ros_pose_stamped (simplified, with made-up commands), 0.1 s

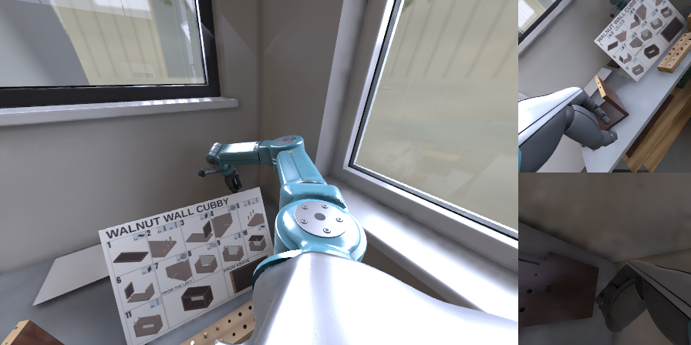R 356 -671 900, -35 21 -91, 10 -96 -26, 0, tips 21 44 80, 18 45 123, 6 44 74. L 450 123 995, -1 0 -100, -54 84 1, 7, tips 15 -31 124, 16 -63 126, 7 -44 75. Base. Head -75 29. Camera 102 -88 1361, 22 -85 -49, -97 -26 0
right_pose: {position: {x: 0.3558, y: -0.6705, z: 0.8996}, orientation: {x: -0.975, y: -0.071, z: 0.171, w: 0.120}}
right_gripper: {position: 0.0000}
right_thumb: {thumb_x: 0.0207, thumb_y: 0.0436, thumb_z: 0.0804}
right_index: {index_x: 0.0178, index_y: 0.0450, index_z: 0.1235}
right_middle: {middle_x: 0.0060, middle_y: 0.0435, middle_z: 0.0741}
left_pose: {position: {x: 0.4496, y: 0.1226, z: 0.9953}, orientation: {x: 0.279, y: -0.960, z: -0.002, w: 0.005}}
left_gripper: {position: 0.0069}
left_thumb: {thumb_x: 0.0152, thumb_y: -0.0311, thumb_z: 0.1244}
left_index: {index_x: 0.0155, index_y: -0.0626, index_z: 0.1256}
left_middle: {middle_x: 0.0065, middle_y: -0.0435, middle_z: 0.0745}
base: {forward: 0.0000, left: 0.0000, turn_left: 0.000}
head: {pan: -1.313, tilt: 0.507}

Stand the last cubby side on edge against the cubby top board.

right_pose: {position: {x: 0.3402, y: -0.6828, z: 0.8915}, orientation: {x: -0.979, y: -0.025, z: 0.130, w: 0.158}}
right_thumb: {thumb_x: 0.0207, thumb_y: 0.0441, thumb_z: 0.0800}
right_index: {index_x: 0.0173, index_y: 0.0473, index_z: 0.1244}
right_middle: {middle_x: 0.0060, middle_y: 0.0432, middle_z: 0.0743}
left_pose: {position: {x: 0.4495, y: 0.1226, z: 0.9954}, orientation: {x: 0.279, y: -0.960, z: -0.002, w: 0.005}}
left_gripper: {position: 0.0068}
left_thumb: {thumb_x: 0.0154, thumb_y: -0.0312, thumb_z: 0.1244}
left_index: {index_x: 0.0150, index_y: -0.0634, index_z: 0.1259}
left_middle: {middle_x: 0.0065, middle_y: -0.0435, middle_z: 0.0746}
base: {forward: 0.0001, left: 0.0002, turn_left: 0.000}
